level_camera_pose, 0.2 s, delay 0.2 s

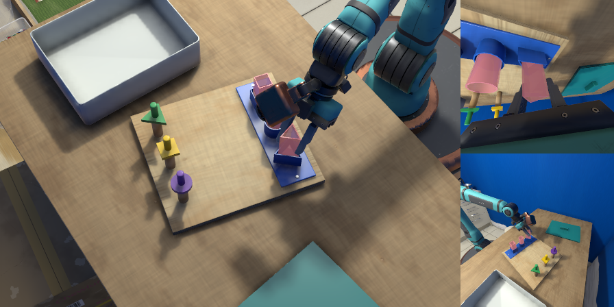R 123 1271 740, -37 81 -45, 78 1 -63, 37. Camera 1373, 0 87 49, 100 0 0
R531818435463581455578501437037

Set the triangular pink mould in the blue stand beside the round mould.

R531822435463582455578501437034
